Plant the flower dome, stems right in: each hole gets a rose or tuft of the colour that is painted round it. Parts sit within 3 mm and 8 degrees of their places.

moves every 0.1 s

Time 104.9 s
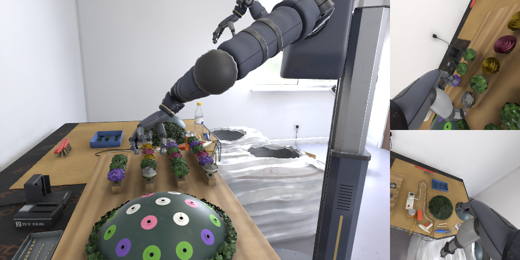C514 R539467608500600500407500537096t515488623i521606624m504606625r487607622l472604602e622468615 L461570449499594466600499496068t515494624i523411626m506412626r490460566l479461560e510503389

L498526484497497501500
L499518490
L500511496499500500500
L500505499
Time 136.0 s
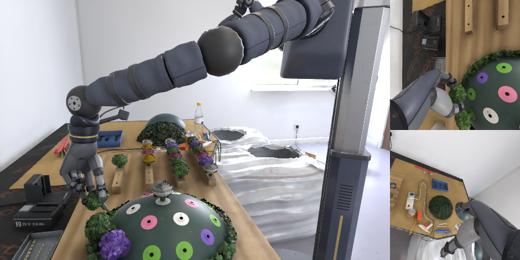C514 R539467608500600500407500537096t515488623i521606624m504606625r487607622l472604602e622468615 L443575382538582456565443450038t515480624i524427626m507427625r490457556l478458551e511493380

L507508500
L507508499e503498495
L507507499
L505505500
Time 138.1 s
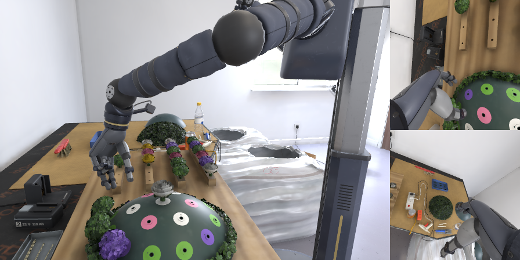C514 R539467608500600500407500537096t515488623i521606624m504606625r487607622l472604602e622469615 L453572401527587458577455454068t515495624i524412626m507412625r490459564l479461558e519488369

L534500546502493514500l500500501
L534501546502493514500r500501501
L533502545502493514500r500501501
L533503545502494514500
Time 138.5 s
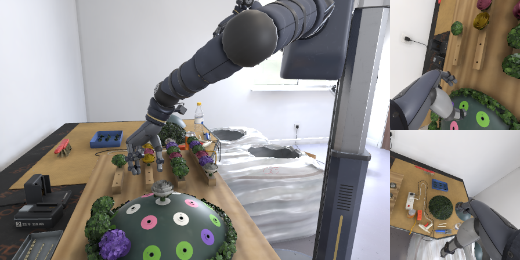C514 R539467608500600500407500537096t515488623i521606624m504606625r487607622l472604602e622469615 L467572421511592463589474462068t515495624i524412626m507412625r490460565l479461559e523490366

L532503545501494514500e496521513
L531504544501493514500
L530505543502494513500
L527506537501496509500
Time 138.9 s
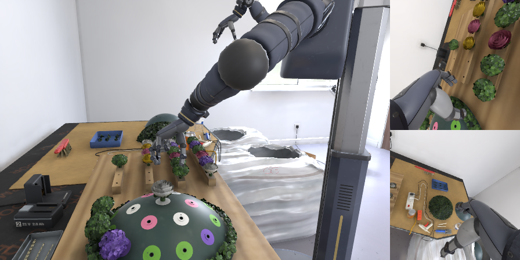C514 R539467608500600500407500537096t515488623i521606624m504606625r487607622l472604602e622468615 L481574441495594465595494470068t515495624i524412626m507412625r490460566l479461559e522502374

L521506529500497506500
L514507518
L508507510
L503505504500500500500
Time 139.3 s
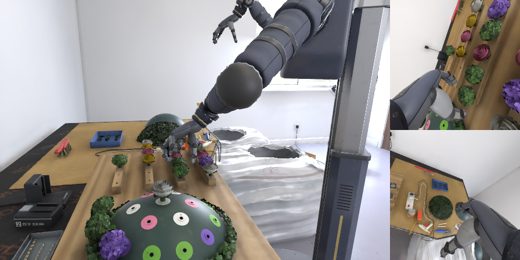C514 R539467608500600500407500537096t515488623i521606624m504606625r487607622l472604602e622468615 L487577450491593465596500473068t515495624i524412626m507412625r490460566l479461559e522510381

hold
hold
hold
L499506499t500495500i500504500m500505501
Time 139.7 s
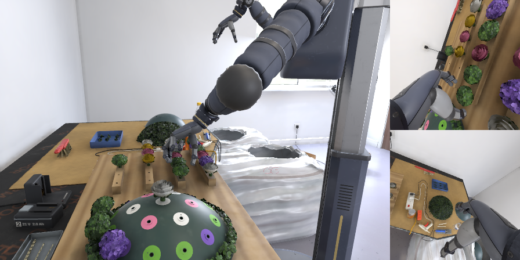C514 R539467608500600500407500537096t515488623i521606624m504606625r487607622l472604602e622468615 L488577450490593465596500473068t515495624i524412626m507412625r490460566l479461559e522511381

L499512499
L500515500t500495500i500505500m500505500
L500513500t500495500i500505500m500505500
L500510500i500505500m500505500
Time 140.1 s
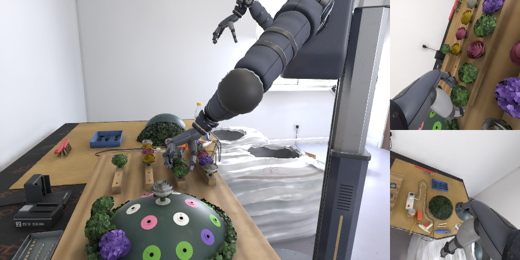C514 R539467608500600500407500537096t515488623i521606624m504606625r487607622l472604602e622468615 L487583450491593465596500473055t515488624i524418626m507419625r490460566l479461559e523513382

L500507500t500496500i500505500m500505500e498500501
Lt500496500i500505500m500505500
Lt500496500i500505500m500505500
Lt500501500i500505500m500502500
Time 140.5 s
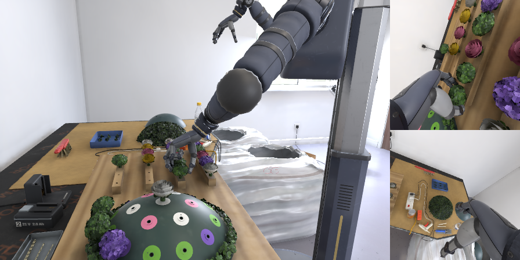C514 R539467608500600500407500537096t515488623i521606624m504606625r487607622l472604602e622468615 L487585450491593465596500473047t515486624i524424626m507424626r490460566l479461559e522513383

Lt500499500i500501500
Lt500493499i500501499m500502499r500500499l500500499
Lt501487498i499503499m499505498r500500497l500500497
Lt501487498i499505499l501500497
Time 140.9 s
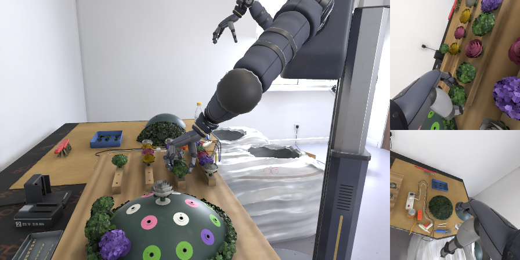C514 R539467608500600500407500537096t515488623i521606624m504606625r487607622l472604602e622468615 L487585450491593465596500473044t515484624i524424625m506425625r490460564l478461557e522513383

L500499500i499506500m500507499r500500497
L500494500i500507499r500500497l501499498
L500486500t500490499l501499498
L500477499i500505499r500500497l500500498
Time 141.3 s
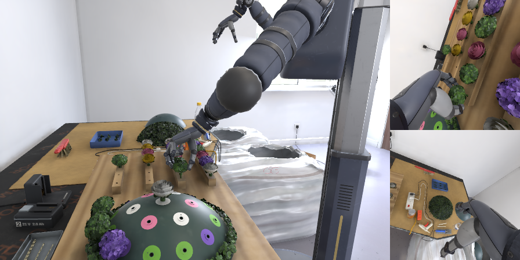C514 R539467608500600500407500537096t515488623i521606624m504606625r487607622l472604602e622468615 L487580450491593465596500473042t515483624i524426625m507426625r490460561l479460555e522512382

L500469496501500500500t500489499l500500498
L499462486502500500500r500499497l500500498
L498458475504500500500
L498461465506500500500l500499498
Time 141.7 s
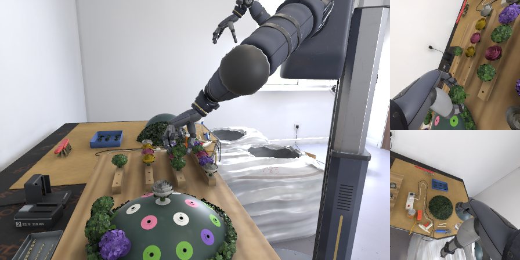C514 R539467608500600500407500537096t515488623i521606624m504606625r487607622l472604602e622468615 L487564443490595470596501473040t515482624i524426625m507427625r490459558l479460553e523502373

L498466458507500499500
L497472453508500499500t501489498i499507499m499507498r499499499
L497476451508500499500
L497480449508500499500
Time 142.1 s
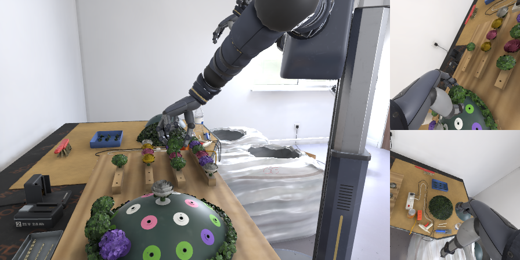C514 R539467608500600500407500537096t515488623i521606624m504606625r487607622l472604602e622468615 L485552422491598481596503473039t515481624i523427625m506428625r490458557l478459551e534475356

L496483448508500500500m500506499r500499499l500499499
L495486447509500500500e536440491
L495488447509500499500
L496490446509500499500
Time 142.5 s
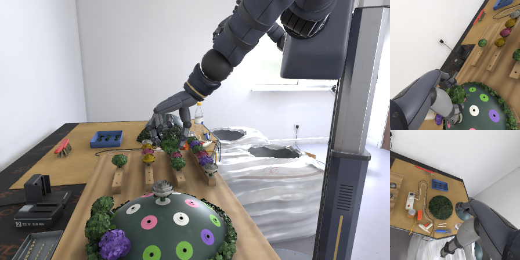C514 R539467608500600500407500537096t515488623i521606624m504606625r487607622l472604602e622468615 L484547402492599492596506473038t515481624i523428625m506428625r490458556l478458550e549448351

L496492446508500499500
L496494446508500500500
L496496446509500500500
L497499446509500499500
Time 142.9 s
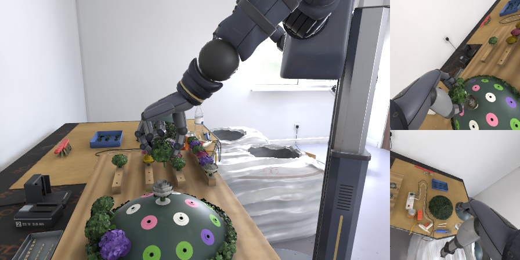C514 R539467608500600500407500537096t515488623i521606624m504606625r487607622l472604602e622468615 L482544376493599507596509475037t515481624i523428625m506428625r490458556l478458550e560441351

L497501446508500499500
L496504446508500500500t499490499i500504500r500499500
L495507447508500500500
L495511447508500499500
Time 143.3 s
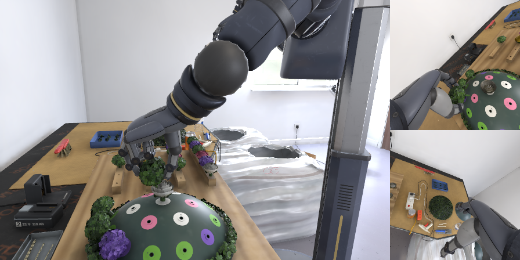C514 R539467608500600500407500537096t515488623i521606624m504606625r487607622l472604602e622468615 L480546352493598519596511476037t514481624i523428625m506428625r490457556l478458550e561446349

L496516449508500499500
L497523454508500500500
L497529462507500500500
L497534478505500500500
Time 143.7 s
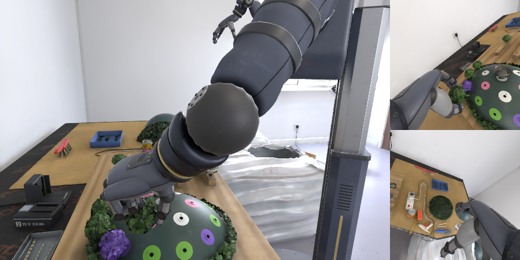C514 R539467608500600500407500537096t515488623i521606624m504606625r487607622l472604602e622468615 L479557335494595531596513477037t514481624i523428625m506428625r490457556l478458550e549460349

L498536493503500500500
L499533505
L501527512500500500500t502490498
L502519511
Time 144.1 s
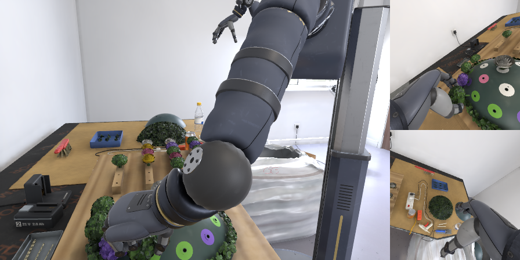C514 R539467608500600500407500537096t515488623i521606624m504606625r487607622l472604602e622468615 L479570337494594534596514477037t515481624i523428626m506428625r490457556l478458550e538472354

L502512508
L501505504
hold
hold
hold
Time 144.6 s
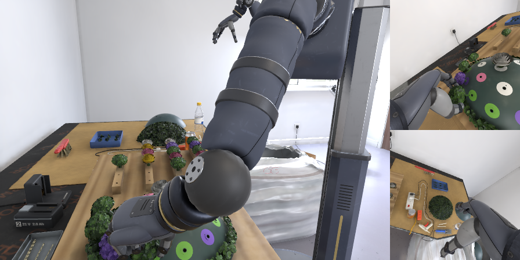C514 R539467608500600500407500537096t515488623i521606624m504606625r487607622l472604602e622468615 L479572339494594533596514477037t515481624i523428626m506428625r490457556l478458550e537473354

L500502502
L499505503
L499506504
L500506505
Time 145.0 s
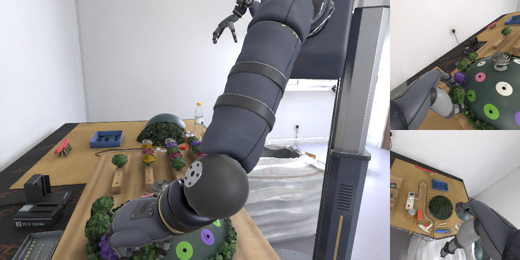C514 R539467608500600500407500537096t515488623i521606624m504606625r487607622l472604602e622468615 L479574340494594533596514477037t515481624i523428626m506428625r490457556l478458550e536474355

L501507506
L501508507
L501508507
L500507506t499490499i500505499
